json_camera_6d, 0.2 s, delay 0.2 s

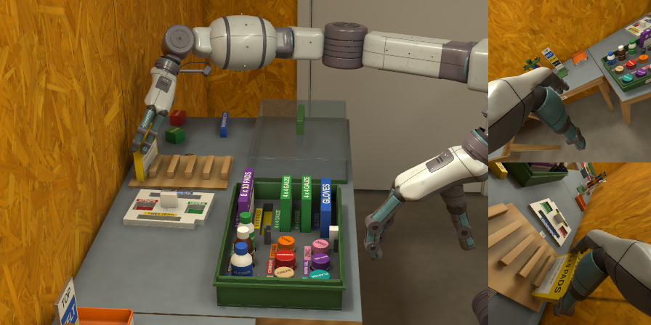R -248 -69 1994, -40 81 43, -8 44 -89, 119, tips 22 -20 148, 30 127 154, 5 136 151. L 271 123 1194, 2 90 44, 100 -4 3, 119, tips 21 14 152, 30 -130 154, 6 -130 154. Base. Camera 913, -2 -90 -44
{"right": {"position": [-0.248, -0.069, 1.994], "rotation": [0.914, 0.389, 0.116, -0.076, 0.443, -0.893], "gripper": 0.119, "thumb": [0.022, -0.020, 0.148], "index": [0.030, 0.127, 0.154], "middle": [0.005, 0.136, 0.151]}, "left": {"position": [0.271, 0.123, 1.194], "rotation": [-0.046, -0.438, 0.898, 0.999, -0.041, 0.032], "gripper": 0.119, "thumb": [0.021, 0.014, 0.152], "index": [0.030, -0.130, 0.154], "middle": [0.006, -0.130, 0.154]}, "base": [0.000, 0.000, 0.000]}

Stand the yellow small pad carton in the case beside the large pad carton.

{"right": {"position": [-0.249, -0.089, 1.984], "rotation": [0.913, 0.391, 0.114, -0.077, 0.441, -0.894], "gripper": 0.116, "thumb": [0.021, -0.017, 0.149], "index": [0.029, 0.131, 0.153], "middle": [0.005, 0.132, 0.152]}, "left": {"position": [0.271, 0.123, 1.194], "rotation": [-0.046, -0.438, 0.898, 0.999, -0.041, 0.031], "gripper": 0.119, "thumb": [0.021, 0.014, 0.152], "index": [0.030, -0.130, 0.154], "middle": [0.006, -0.130, 0.154]}, "base": [0.000, 0.000, 0.000]}
